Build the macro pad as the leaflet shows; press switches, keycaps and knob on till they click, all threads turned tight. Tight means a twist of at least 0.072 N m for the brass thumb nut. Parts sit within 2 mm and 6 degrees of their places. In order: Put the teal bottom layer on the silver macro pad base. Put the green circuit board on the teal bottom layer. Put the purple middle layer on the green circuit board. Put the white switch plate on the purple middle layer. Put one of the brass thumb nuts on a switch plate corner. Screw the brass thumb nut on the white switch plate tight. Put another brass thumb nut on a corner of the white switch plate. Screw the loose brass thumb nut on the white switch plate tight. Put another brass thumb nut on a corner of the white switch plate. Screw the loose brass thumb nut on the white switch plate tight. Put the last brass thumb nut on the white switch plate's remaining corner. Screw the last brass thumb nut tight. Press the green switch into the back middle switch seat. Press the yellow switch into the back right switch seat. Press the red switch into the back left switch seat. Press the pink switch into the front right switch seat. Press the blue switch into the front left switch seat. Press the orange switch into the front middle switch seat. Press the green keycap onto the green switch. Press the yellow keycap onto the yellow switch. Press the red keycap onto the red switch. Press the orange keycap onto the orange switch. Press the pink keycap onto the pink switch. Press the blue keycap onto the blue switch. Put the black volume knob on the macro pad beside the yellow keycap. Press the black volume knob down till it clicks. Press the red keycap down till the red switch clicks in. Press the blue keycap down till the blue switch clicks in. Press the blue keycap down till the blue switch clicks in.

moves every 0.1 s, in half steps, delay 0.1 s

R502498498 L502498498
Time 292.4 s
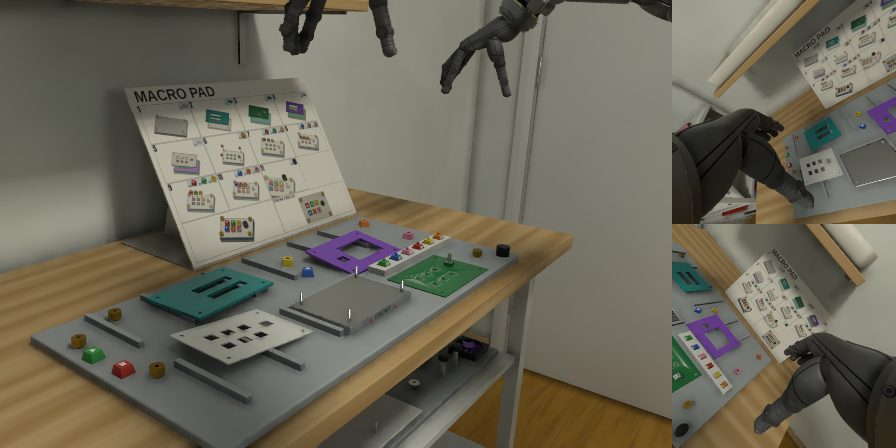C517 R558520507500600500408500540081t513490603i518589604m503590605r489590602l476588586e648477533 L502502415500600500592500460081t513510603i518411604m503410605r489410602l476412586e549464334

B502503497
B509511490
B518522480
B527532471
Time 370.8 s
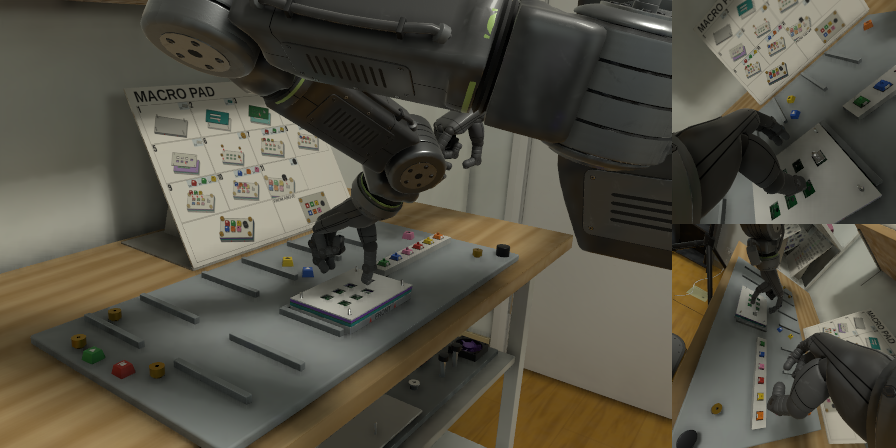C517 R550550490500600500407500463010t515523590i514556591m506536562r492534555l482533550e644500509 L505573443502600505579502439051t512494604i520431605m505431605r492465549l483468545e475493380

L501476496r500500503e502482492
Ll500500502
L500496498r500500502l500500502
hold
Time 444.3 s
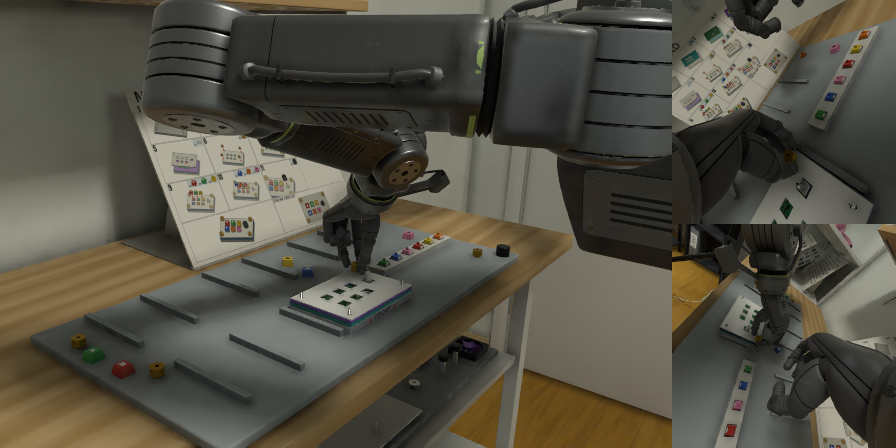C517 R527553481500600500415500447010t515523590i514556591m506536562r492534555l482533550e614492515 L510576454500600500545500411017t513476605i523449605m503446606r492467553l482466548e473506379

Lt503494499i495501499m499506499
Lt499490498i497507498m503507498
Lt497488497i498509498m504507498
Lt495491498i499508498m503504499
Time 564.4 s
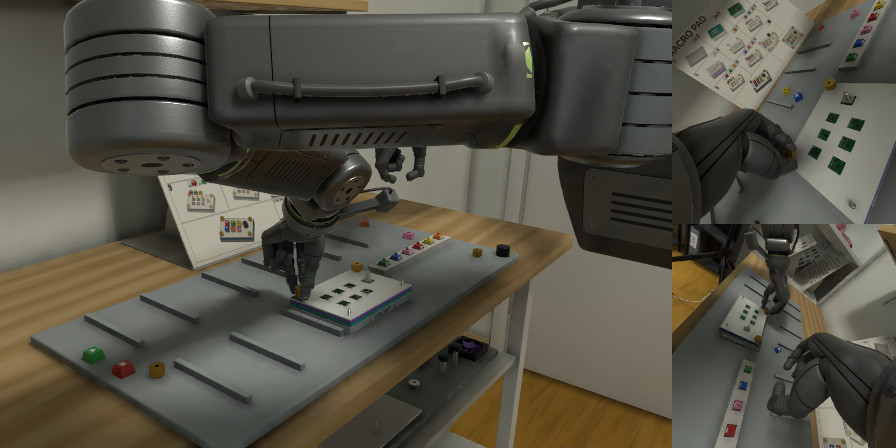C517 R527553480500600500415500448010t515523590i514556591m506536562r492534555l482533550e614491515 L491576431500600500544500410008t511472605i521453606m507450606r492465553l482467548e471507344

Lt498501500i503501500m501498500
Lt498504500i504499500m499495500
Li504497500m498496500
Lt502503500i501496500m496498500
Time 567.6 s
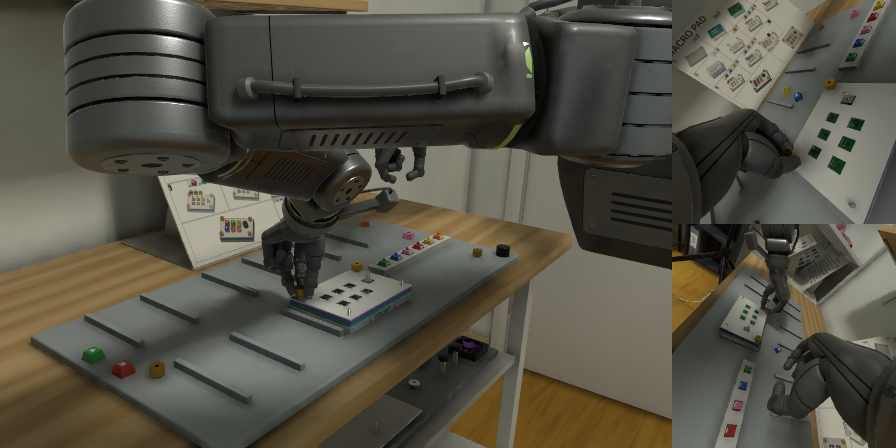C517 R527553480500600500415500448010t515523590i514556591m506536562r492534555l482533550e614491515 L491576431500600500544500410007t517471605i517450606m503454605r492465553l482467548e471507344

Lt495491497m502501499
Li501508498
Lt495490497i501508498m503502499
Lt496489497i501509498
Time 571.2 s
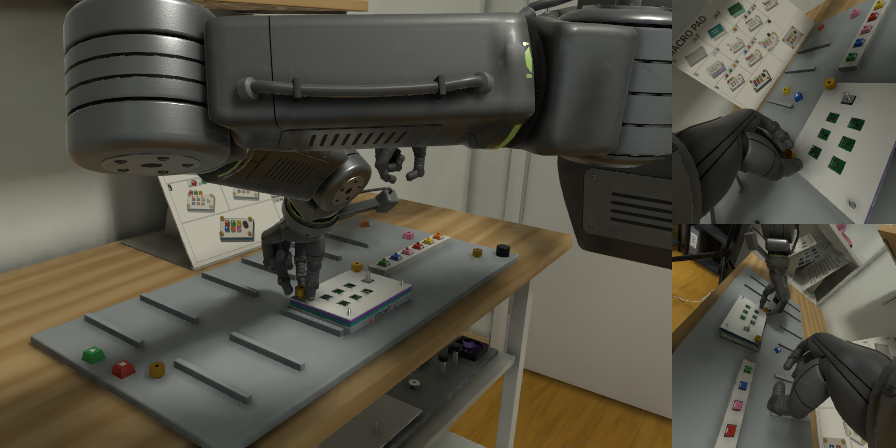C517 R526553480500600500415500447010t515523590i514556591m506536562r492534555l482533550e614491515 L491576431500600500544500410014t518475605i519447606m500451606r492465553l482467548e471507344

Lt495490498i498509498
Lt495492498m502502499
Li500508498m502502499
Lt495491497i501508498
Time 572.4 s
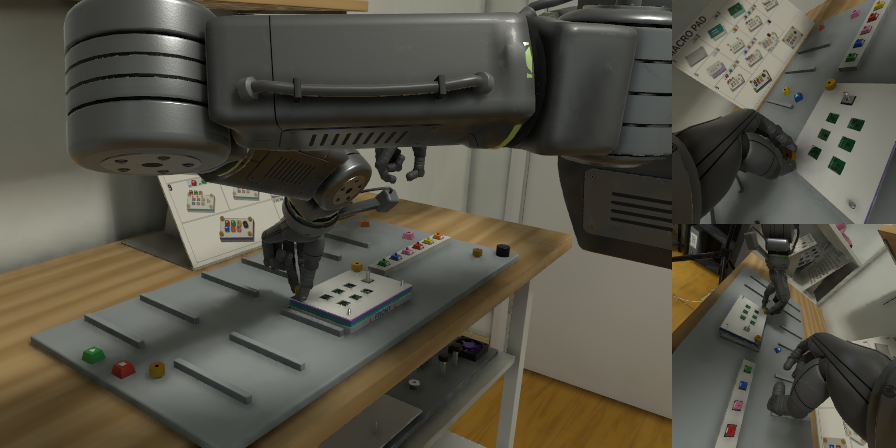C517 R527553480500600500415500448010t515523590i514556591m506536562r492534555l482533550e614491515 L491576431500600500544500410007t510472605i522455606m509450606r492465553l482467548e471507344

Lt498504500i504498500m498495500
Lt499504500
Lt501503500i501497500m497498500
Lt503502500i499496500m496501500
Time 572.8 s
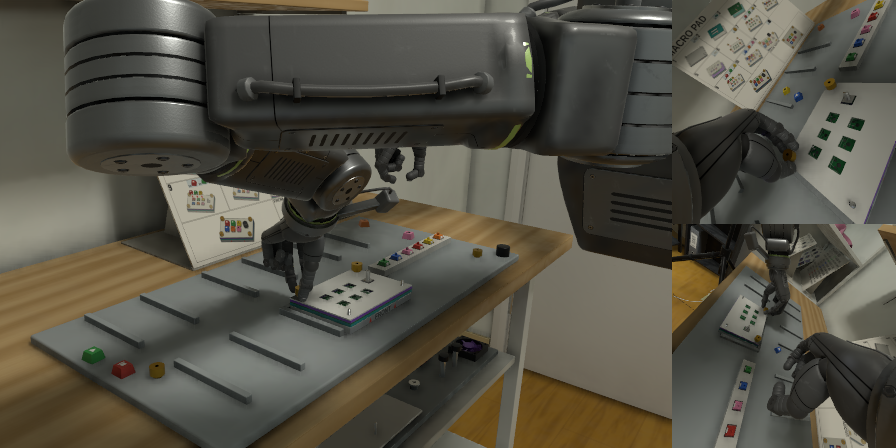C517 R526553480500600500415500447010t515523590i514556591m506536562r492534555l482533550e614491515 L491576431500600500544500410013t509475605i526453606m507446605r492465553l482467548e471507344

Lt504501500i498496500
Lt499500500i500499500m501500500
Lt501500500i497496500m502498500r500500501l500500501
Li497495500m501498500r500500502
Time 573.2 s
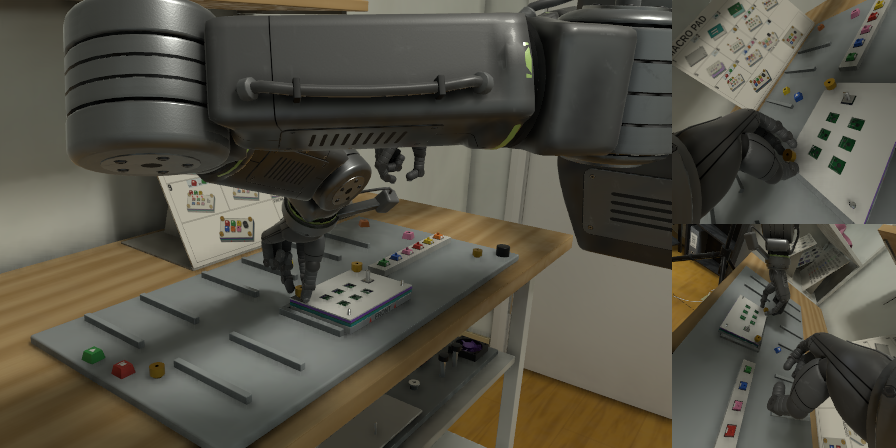C517 R526553480500600500415500447010t515523590i514556591m506536562r492534555l482533550e614491515 L491576431500600500544500410017t511477605i524450606m504446605r492465553l482467548e471507344

Ll500500501
Lt501494500i497506500m500505500r500501502l501501502
Li498506500
Lt501494500i499507500m500505500
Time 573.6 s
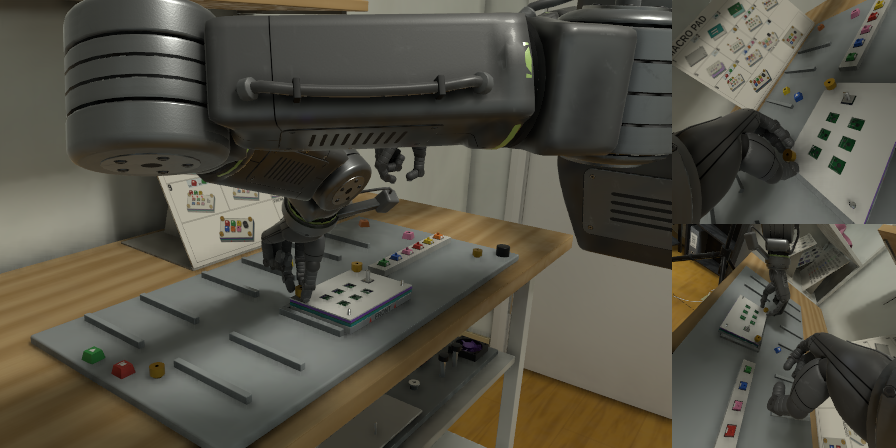C517 R526553480500600500415500448010t515523590i514556591m506536562r492534555l482533550e614491515 L491576431500600500544500410018t512476605i521446606m505445605r492465555l482467549e471507344

Lt500499500i500505500m500505500
Li500502499m500506499
Lt501495498i499504498m500501499
Lt501489497i498505498m500502498r500500499l500499499
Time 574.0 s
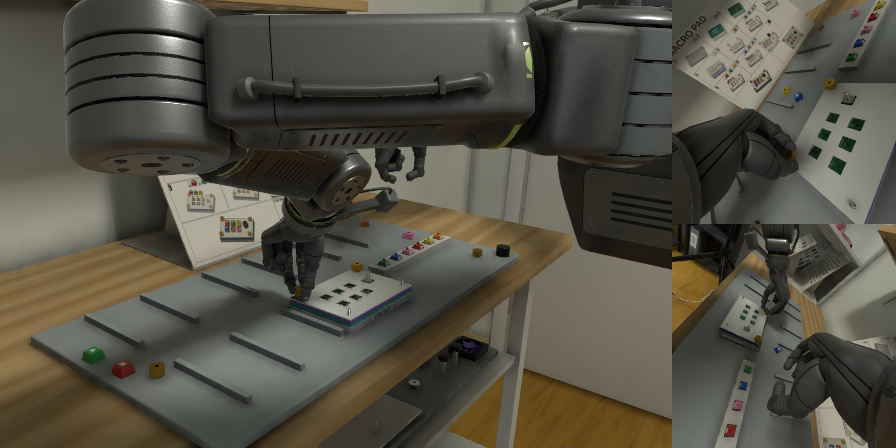C517 R526553480500600500415500448010t515523590i514556591m506536562r492534555l482533550e614491515 L491576431500600500544500410011t512474605i521451606m506450606r492466555l482468550e471507344

Lt501487496i499506498m499502498r500500497l500500498
Lt501489497
Li499506498m500504498l501500498
Lr500500498l501500498
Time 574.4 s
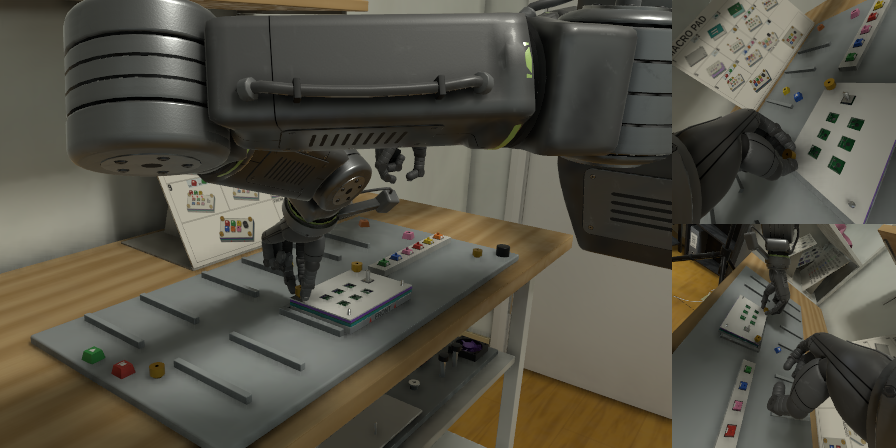C517 R527553480500600500415500447010t515523590i514556591m506536562r492534555l482533550e614491515 L491576431500600500544500410009t512472605i521452606m505450605r492466553l482468548e471508344

Lr500500498
Li498506498r500500498l500500498
Lt501489497r500500498l500500498
Lr499500498
Lr499500498l500499498
Lt502489497
hold
Lr500499499l500499499
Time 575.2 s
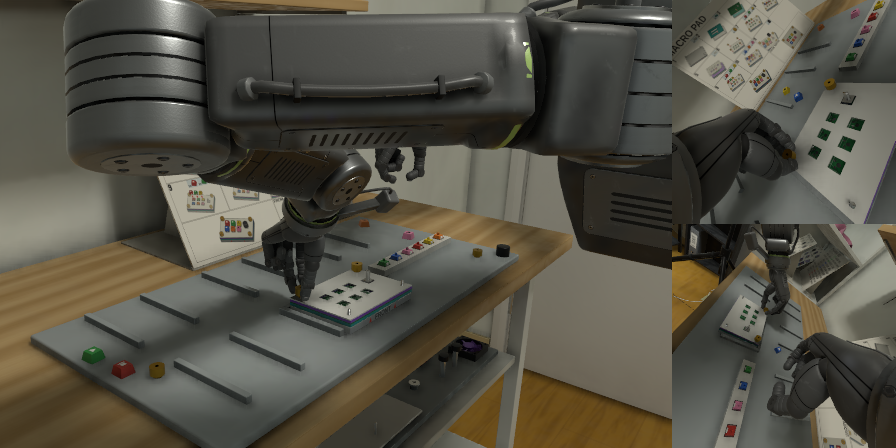C517 R526553480500600500415500447010t515523590i514556591m506536562r492534555l482533550e614491515 L491576431500600500544500410009t513472605i520451606m506450605r491466548l482466544e471508344

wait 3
Lt501489497m499504499r500499499l500499499
hold
hold
Lt500493498i499504499m500503499r500500501l500500501
Lt500502500i502498500m498497500r500501502l500501502
Lt500505500i503497500m498496500
Lt502504500i502496500m497497500r500501502l501501502
Lt504502500i499496500m497500500r500500502
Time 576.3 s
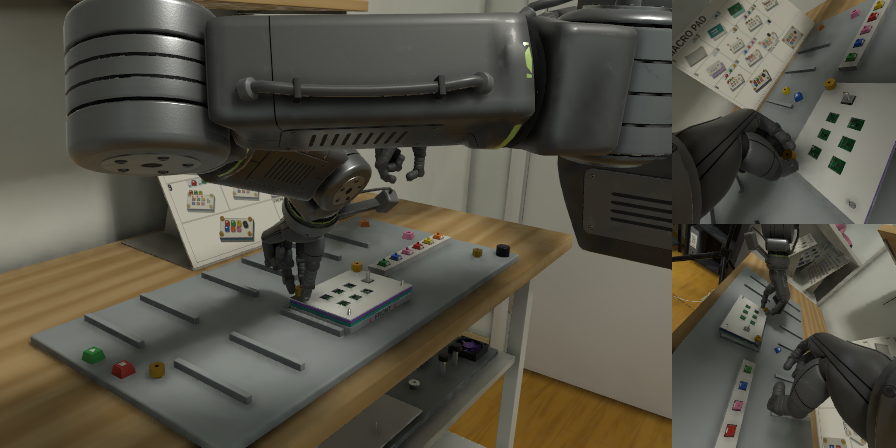C517 R526553480500600500415500448010t515523590i514556591m506536562r492534555l482533550e614491515 L491576431500600500544500410013t512475605i522450606m504448605r492466549l481466544e471507344

Lt505500500i497497500m496502500r500500502
Li497498500m497503500l500500501
Lt502496499i497501499m500504499r500500501
Lt499491499i497506499m503506499r500500501l500500501
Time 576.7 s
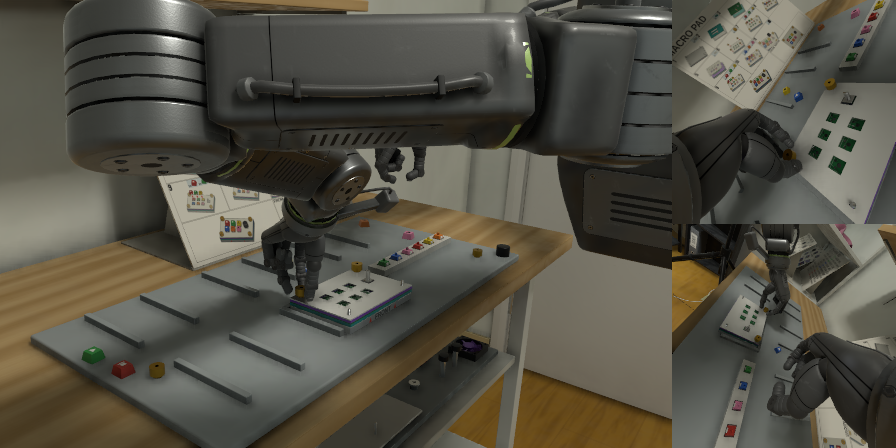C517 R526553480500600500415500447010t515523590i514556591m506536562r492534555l482533550e614491515 L491576431500600500544500410017t517476605i520446606m499449605r492466551l482466546e471507344

Lt498487498i498509499m504507498
Lt495490498i499509499m503505499r500500501
Lm502502499
Li500507498
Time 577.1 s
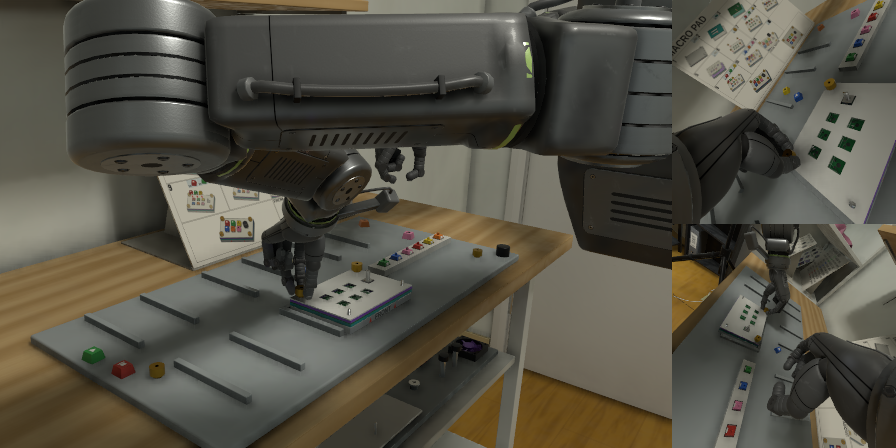C517 R527553480500600500415500448010t515523590i514556591m506536562r492534555l482533550e614491515 L491576431500600500544500410007t516471605i518450606m503454605r492466552l482466547e471507344

Lt496491497i500507497m502502498
Li501508498
Lt496490497m502502499l500500501
Lt497489497i501508498m502502499r500500501
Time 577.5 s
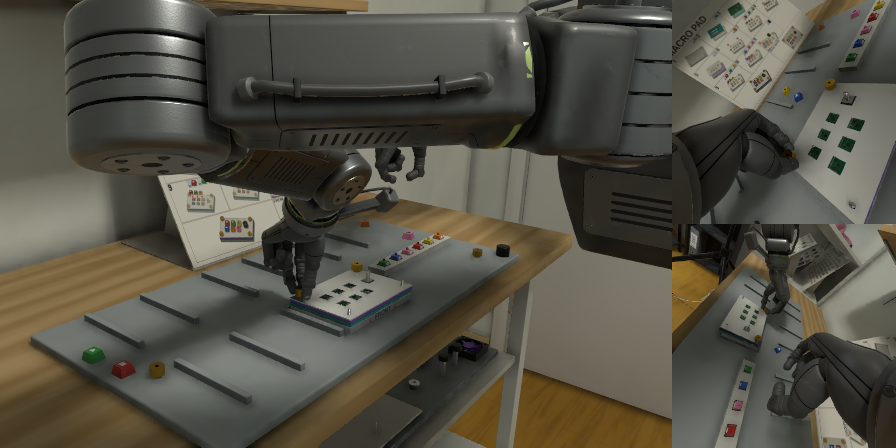C517 R527553480500600500415500448010t515523590i514556591m506536562r492534555l482533550e614491515 L491576431500600500544500410008t513472605i519451606m505452605r492466552l482466547e471507344

Lt497489497i500508498m502503499
Lm502503498
Lt498500500i501501500m502498500
Lt498503500i503499500m500496500
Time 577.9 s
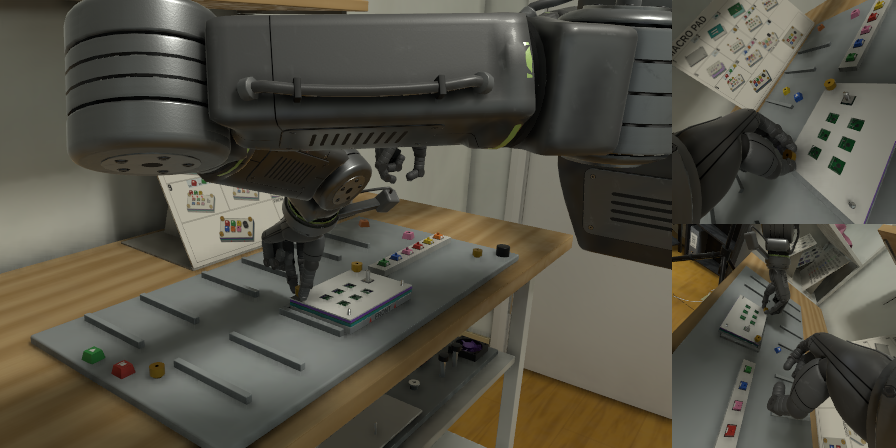C517 R527553480500600500415500447010t515523590i514556591m506536562r492534555l482533550e614491515 L491576431500600500544500410007t509472605i522454606m508450605r492466553l482466548e471507344

Lt498505500i505498500m499495500
Lt500504500i503497500m497497500
Lt504503500i500495500m495500500
Lt508501500i495494500m493503500
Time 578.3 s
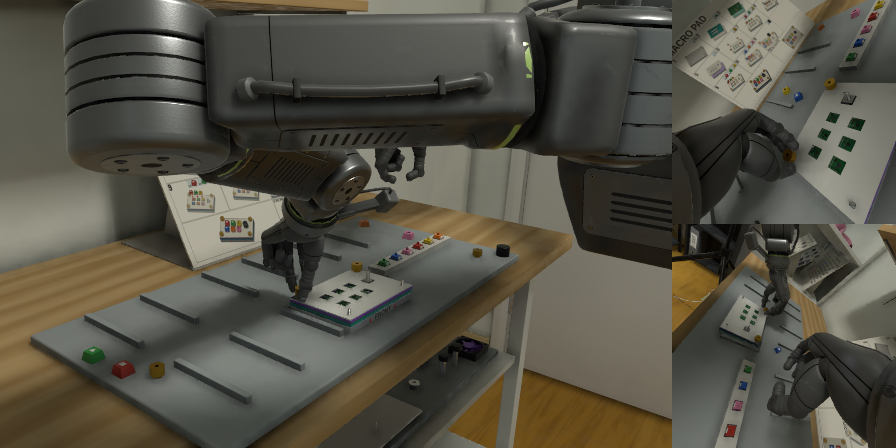C517 R526553480500600500415500447010t515523590i514556591m506536562r492534555l482533550e614491515 L491576431500600500544500410015t508476605i526453606m507445605r492466553l482466548e471507344

Lt509500500i494494500m494505500
Lt506497500i495497500m496505500
Lt502493499i496503499m500506499
Lt499488498i497508499m503507498
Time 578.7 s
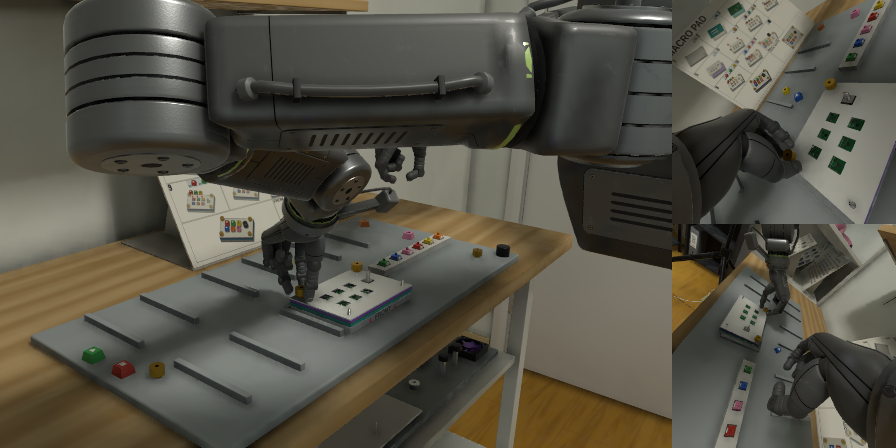C517 R526553480500600500415500447010t515523590i514556591m506536562r492534555l482533550e614491515 L491576431500600500544500410016t517476605i520446606m500449605r492466553l482466548e471507344

Lt498487497i497509498m504507497
Lt496491498i499508498m503503499
Lt496492498
Lt495491497i501508498m502501499
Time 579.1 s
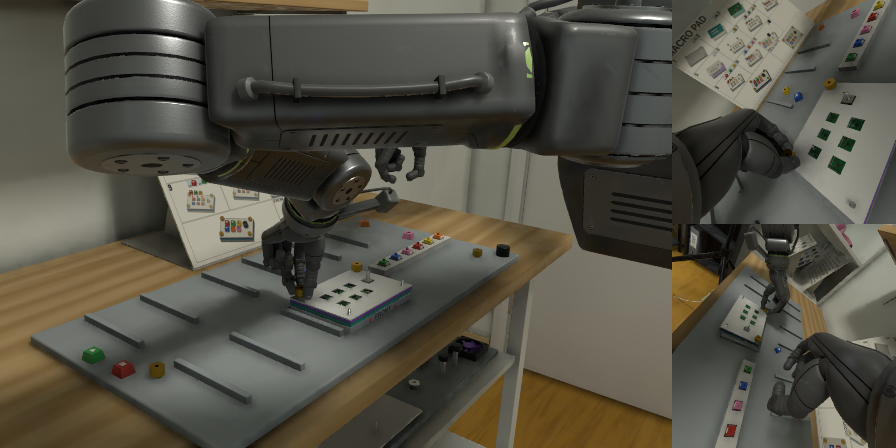C517 R526553480500600500415500448010t515523590i514556591m506536562r492534555l482533550e614491515 L491576431500600500544500410007t516471605i517450606m503454604r492466553l482466548e471507344

hold
Lt496490497i501508498m502502499
Lm502502498
Lt497489497i500508498m502503498
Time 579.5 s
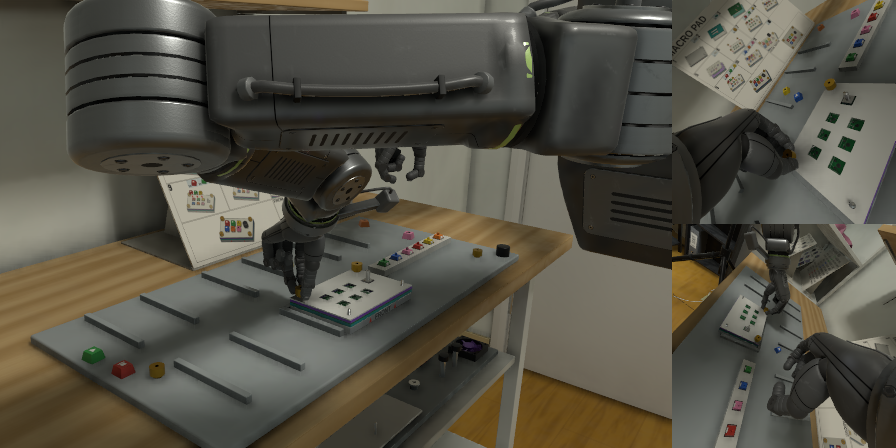C517 R527553480500600500415500448010t515523590i514556591m506536562r492534555l482533550e614491515 L491576431500600500544500410008t513472605i519452606m505451605r492466553l482466548e471507344

Li500508498m502503498
hold
Lt499502500i503500500m501497500
Lt499505500i505498500m499495500
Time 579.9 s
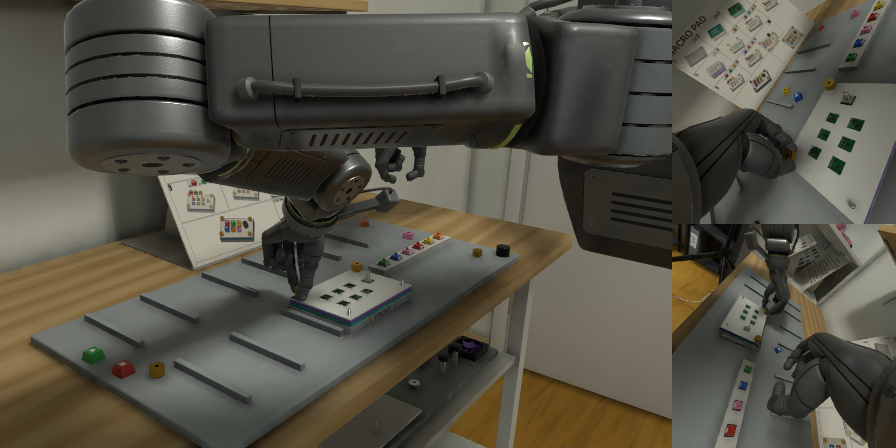C517 R527553480500600500415500448010t515523590i514556591m506536562r492534555l482533550e614491515 L491576431500600500544500410007t509472605i522455606m509450605r492466553l482466548e471507344

Li504497500m498495500
Lt503504500i501495500m496498500
Lt507502500i497494500m494502500
Lt509500500i494493500m493505500
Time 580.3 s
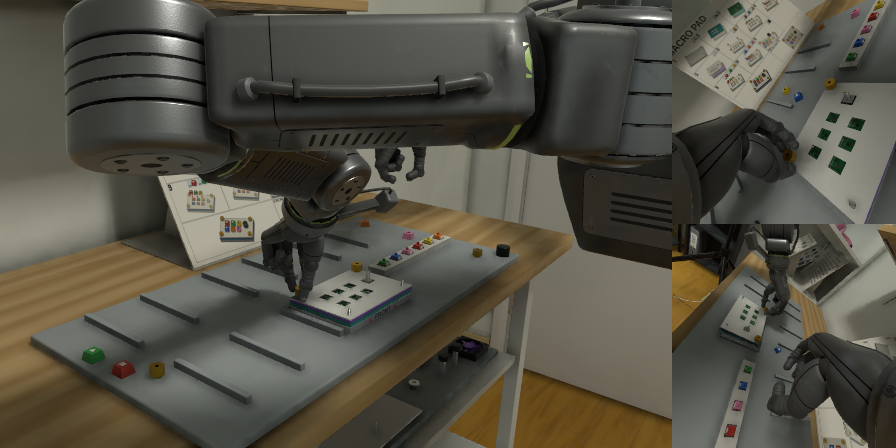C517 R526553480500600500415500447010t515523590i514556591m506536562r492534555l482533550e614491515 L491576431500600500544500410016t508476605i526452606m507445605r492466553l482466548e471507344

Lt507498500i494496500m495505500
Lt503495500i496501500m498505500
Lt500490498i497506499m502506499
Lt498487497i497509498m504507498
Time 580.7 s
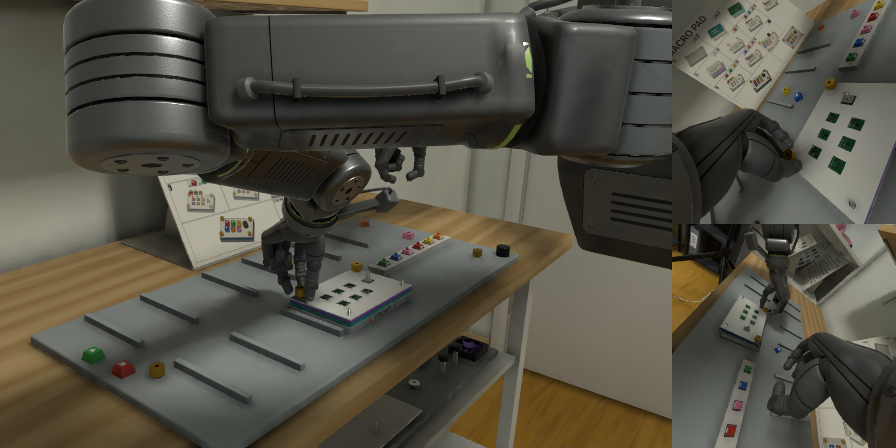C517 R526553480500600500415500447010t515523590i514556591m506536562r492534555l482533550e614491515 L491576431500600500544500410015t517475605i519446606m500450605r492466553l482466548e471507344

Lt495490498i498508499m504505499
Li499507498m502502499
Li501508498
Lt496491497m501502499
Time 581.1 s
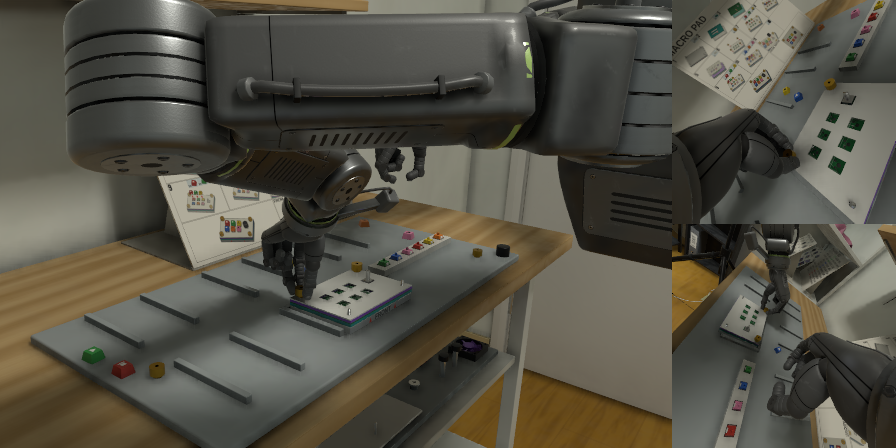C517 R526553480500600500415500448010t515523590i514556591m506536562r492534555l482533550e614491515 L491576431500600500544500410008t515472605i517450606m504453605r492466553l482466548e471507344

Lm502502498
Lt497490496i500508498m503502498
Lt497489497i501508498
Lm502503498
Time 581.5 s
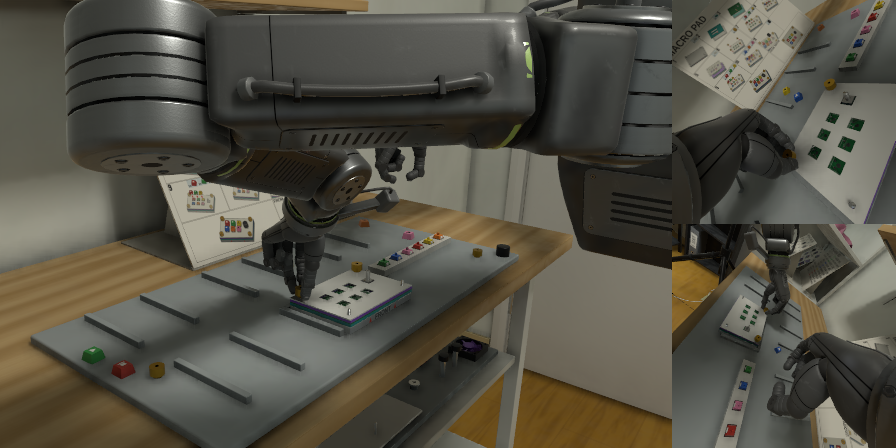C517 R527553480500600500415500448010t515523590i514556591m506536562r492534555l482533550e614491515 L491576431500600500544500410008t512472605i519452606m506451605r492466553l482466548e471507344

Li499508498
Lt499500500i502500500m501498500
Lt498504500i504498500m499496500
Lt498505500i505498500m499495500
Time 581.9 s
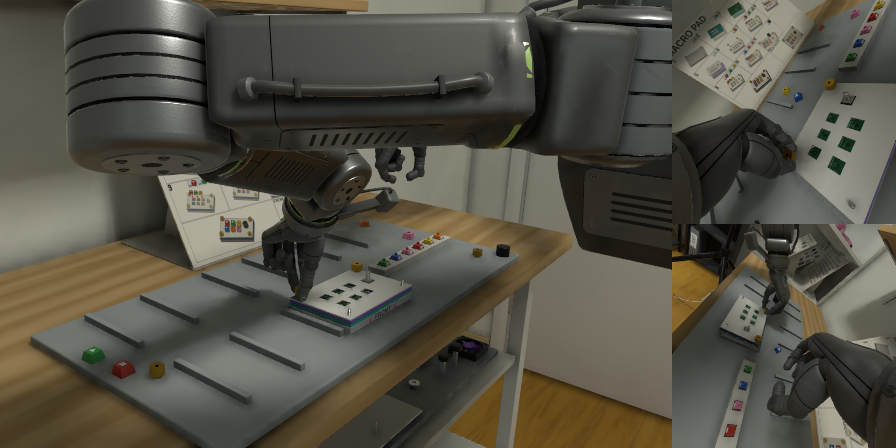C517 R527553480500600500415500447010t515523590i514556591m506536562r492534555l482533550e614491515 L491576431500600500544500410008t509472605i522454606m509449605r492466553l482466548e471507344

Lt501504500i502497500m497497500
Lt505503500i498495500m495500500
Lt509501500i495494500m493504500
Lt509499500i494494500m494505500
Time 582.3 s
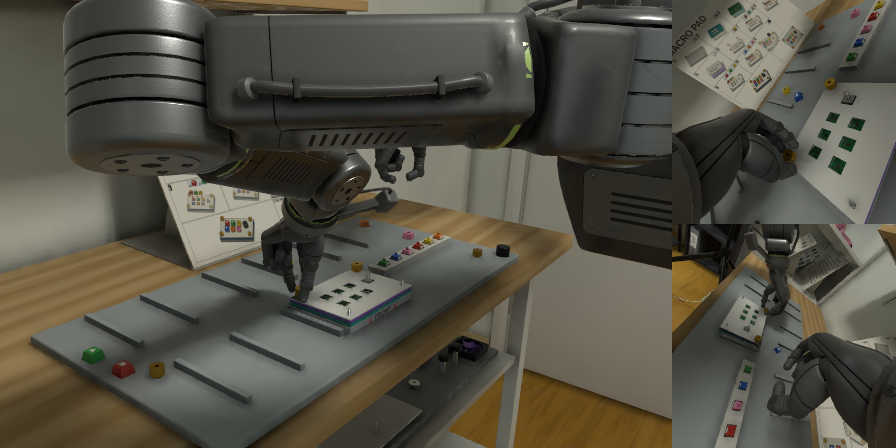C517 R526553480500600500415500447010t515523590i514556591m506536562r492534555l482533550e614491515 L491576431500600500544500410016t510477605i525451606m505445605r492466553l482466548e471507344

Lt505496499i495498500m497505500
Lt501491498i496504499m501506499
Lt498488497i497509498m503507498
Lt495490498i498510498m504505498
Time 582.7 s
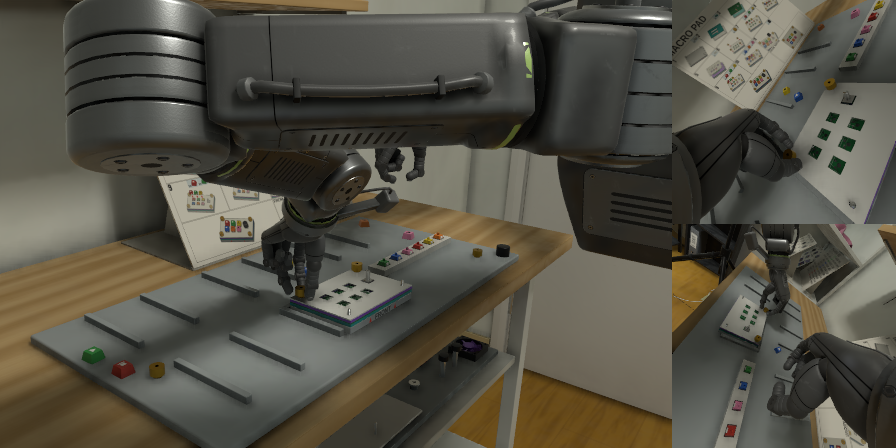C517 R526553480500600500415500447010t515523590i514556591m506536562r492534555l482533550e614491515 L491576431500600500544500410012t517474604i518447605m500451605r492466553l482466548e471507344

Lm503503499
Li500507498m502502499
Lt496491497i501507498m501502499
Li501507498m502502499
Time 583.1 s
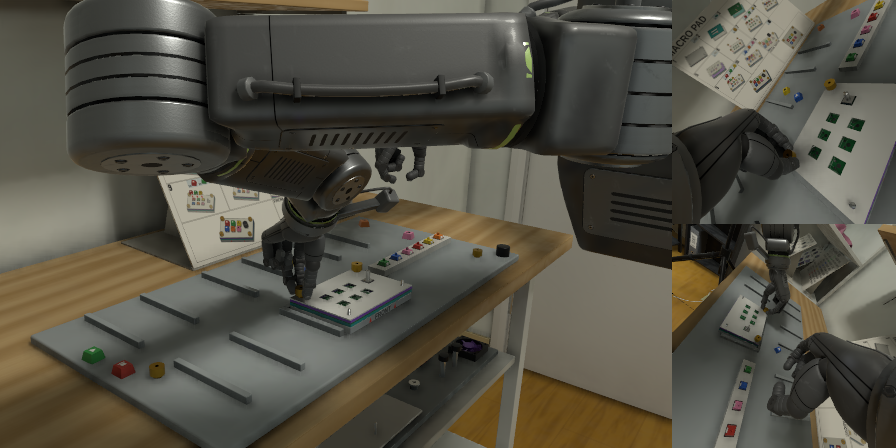C517 R526553481500600500415500448010t515523590i514556591m506536562r492534555l482533550e614491515 L491576431500600500544500410008t515472605i517450605m504453605r492466553l482466548e471507344

Lt496490497i501508498
Lt497489497i501508498m502502498
Lm502503498
Lt498489497i500508498
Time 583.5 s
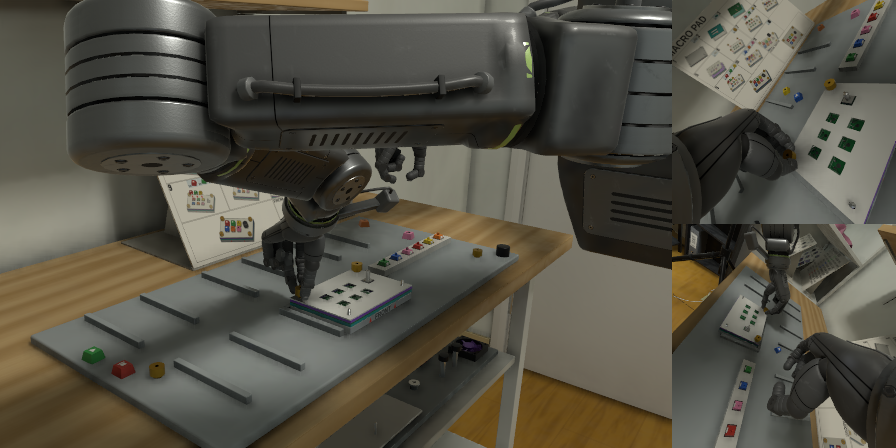C517 R527553480500600500415500448010t515523590i514556591m506536562r492534555l482533550e614491515 L491576431500600500544500410008t511472605i520452605m506451605r492466553l482466548e471507344

Lt498500500i501501500m502499500
Lt499502500i503499500m500497500
Lt499505500i504498500m499495500
Lt500504500i504497500m498496500
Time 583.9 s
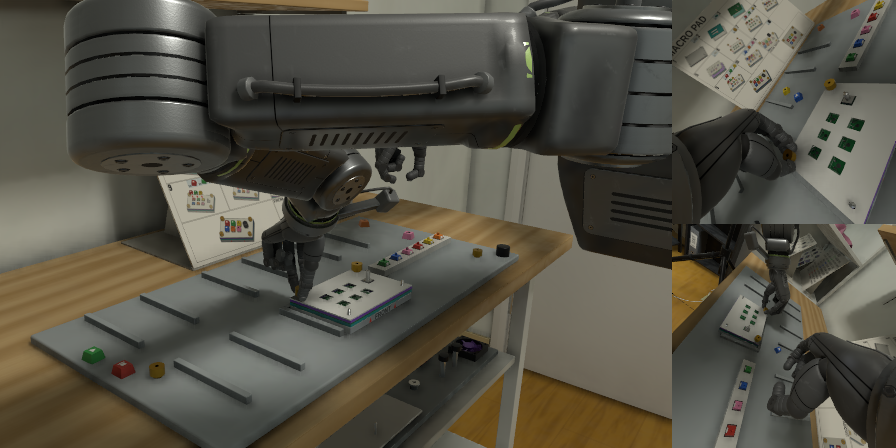C517 R527553480500600500415500448010t515523590i514556591m506536562r492534555l482533550e614491515 L491576431500600500544500410010t509473605i523454606m509448605r492466553l482466548e471507344

Lt503503500i500496500m495499500
Lt507501500i496494500m493502500
Lt509500500i494494500m493505500
Lt507498500i495497500m496505500
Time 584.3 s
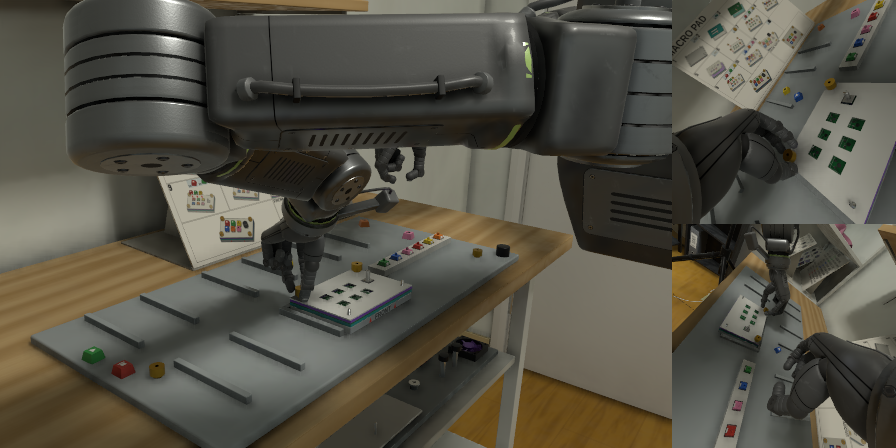C517 R526553480500600500415500447010t515523590i514556591m506536562r492534555l482533550e614491515 L491576431500600500544500410017t511477605i524450605m504446605r492466553l482466548e471507344

Lt503494499i496502500m500506499
Lt499489498i497507499m503507498
Lt497487498i497509499m504507498
Lt495491498i499508498m503504499
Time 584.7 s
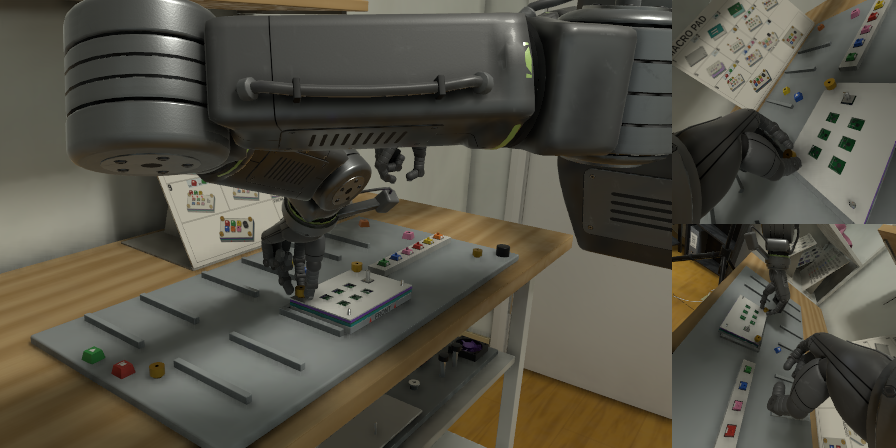C517 R526553480500600500415500448010t515523590i514556591m506536562r492534555l482533550e614491515 L491576431500600500544500410009t517472604i518449605m501452604r492466553l482466548e471507344

Lm502502500
hold
Lt496491497i501507498m502502499
Lt496490497i501508498m502502498
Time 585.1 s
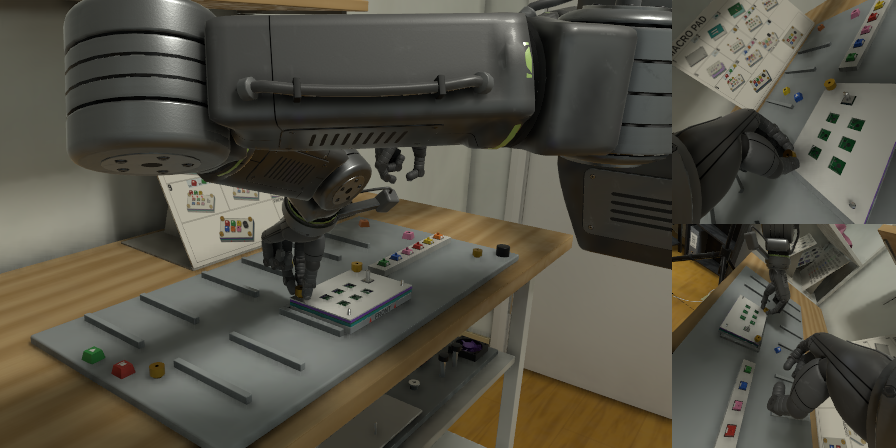C517 R526553480500600500415500448010t515523590i514556591m506536562r492534555l482533550e614491515 L491576431500600500544500410008t515472605i518451606m504453605r492466553l482466548e471507344

Lm502502498
Lt497489497i500508498m502503498
Lm502503498
Li499508498
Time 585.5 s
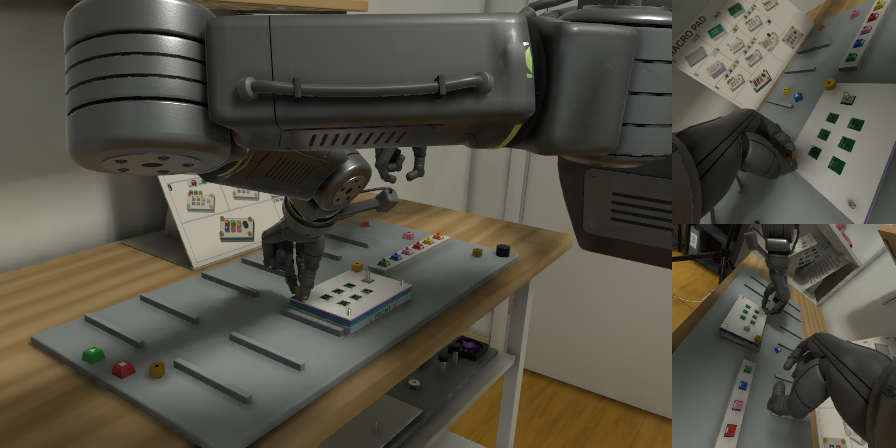C517 R527553480500600500415500448010t515523590i514556591m506536562r492534555l482533550e614491515 L491576431500600500544500410008t511472605i520453606m507450605r492466553l482466548e471507344

Lt499501500i502500500m501498500
Lt498504500i505498500m499495500
Lt499505500m498495500
Lt502504500i502496500m496497500
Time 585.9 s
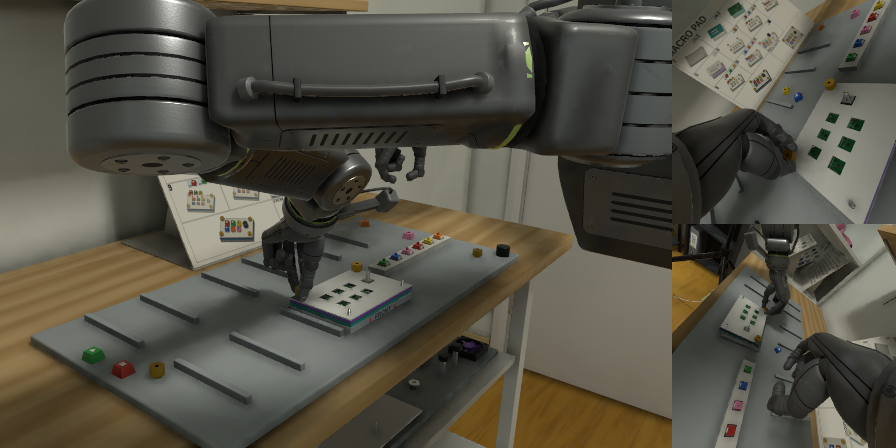C517 R527553480500600500415500447010t515523590i514556591m506536562r492534555l482533550e614491515 L491576431500600500544500410010t509473605i523454606m509448605r492466553l482466548e471507344

Lt506502500i498495500m494501500
Lt509500500i495494500m493504500
Lt508499500i494495500m495505500
Lt504496500i495499500m498506500
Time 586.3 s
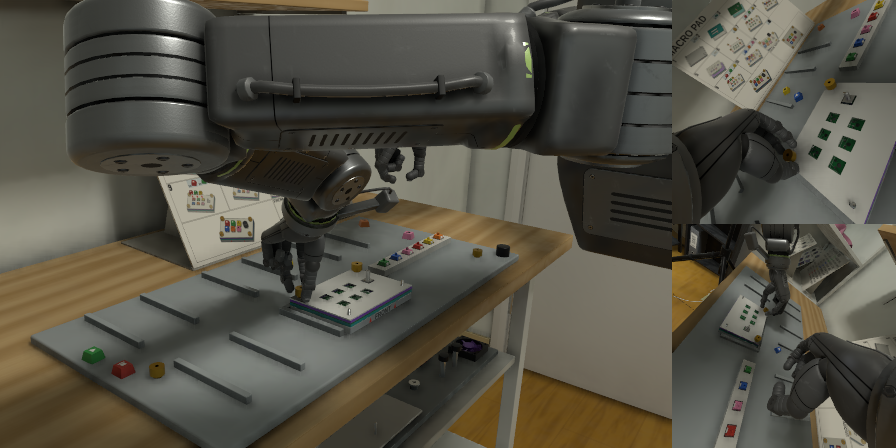C517 R526553480500600500415500447010t515523590i514556591m506536562r492534555l482533550e614491515 L491576431500600500544500410017t513477605i523448606m502446605r492466553l482466548e471507344

Lt500491498i496505499m502507498
Lt498487498i497509499m504508498
Lt495490498i499509499m503505499
Li500508498m502502500
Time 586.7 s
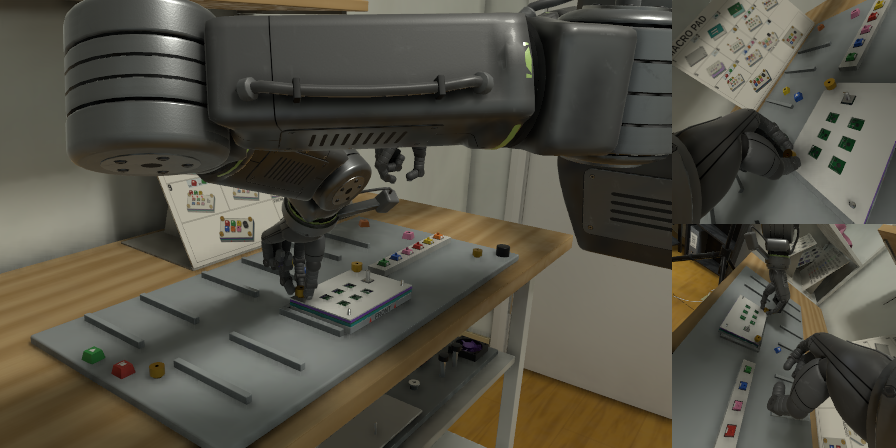C517 R526553480500600500415500447010t515523590i514556591m506536562r492534555l482533550e614491515 L491576431500600500544500410008t517472604i517449605m502454604r492466553l482466548e471507344

hold
Lt496491497m502502499
Li500507498m502502498
Lt496490497i501508498m502502498
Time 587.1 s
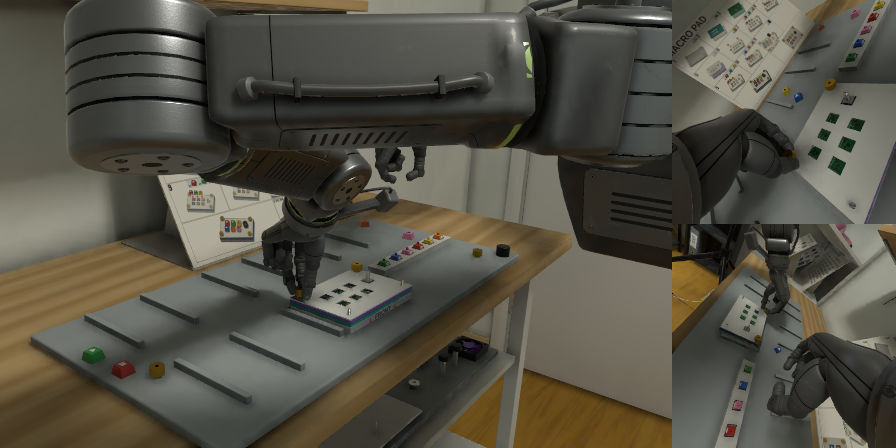C517 R527553481500600500415500448010t515523590i514556591m506536562r492534555l482533550e614491515 L491576431500600500544500410008t514472605i518451606m504452605r492466553l482466548e471507344

Lt497489497m502502498
Li500508498m502503498
Li499508498m502503498
Lt499500500i502501500m501499500
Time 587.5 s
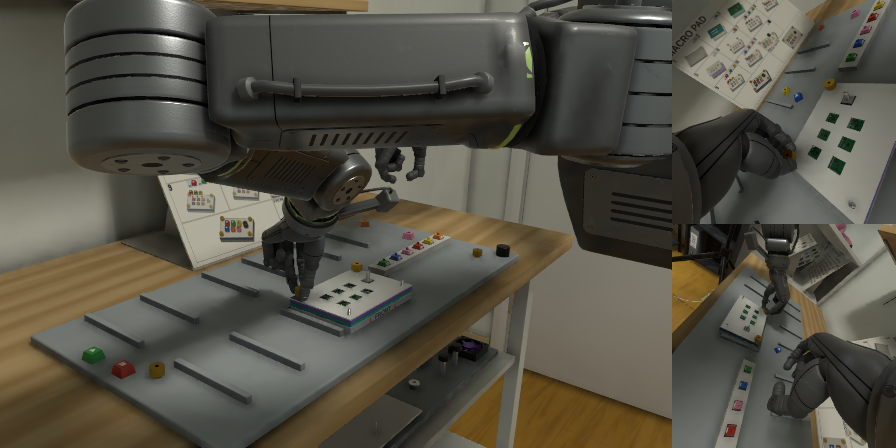C517 R527553480500600500415500448010t515523590i514556591m506536562r492534555l482533550e614491515 L491576431500600500544500410008t510472605i521453606m507450605r492466553l482466548e471507344

Lt498503500i504499500m500496500
Lt498505500i505498500m499495500
Lt500504500i503497500m497496500
Lt504503500i499495500m495500500
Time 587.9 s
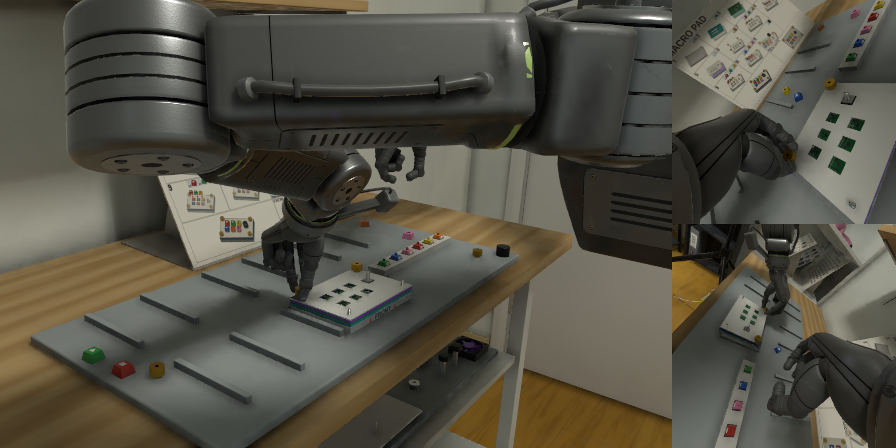C517 R526553480500600500415500447010t515523590i514556591m506536562r492534555l482533550e614491515 L491576431500600500544500410012t508474605i525453606m508446605r492466553l482466548e471507344

Lt508501500i496494500m493503500
Lt509500500i494494500m494505500
Lt506497500i495497500m496505500
Lt502493499i496503499m500506499
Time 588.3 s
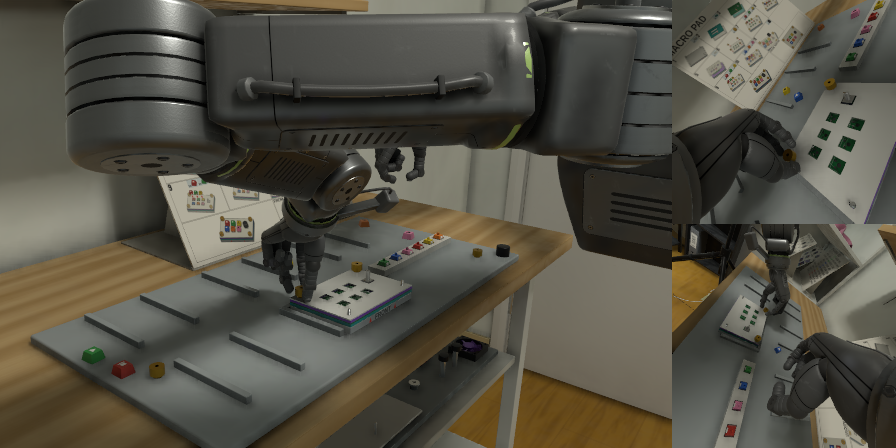C517 R526553480500600500415500447010t515523590i514556591m506536562r492534555l482533550e614491515 L491576431500600500544500410017t515477605i522447606m501447605r492466553l482466548e471507344

Lt499488497i497508498m503507498
Lt498487497i498509498m504507498
Lt495491498i499508499m503503499
hold
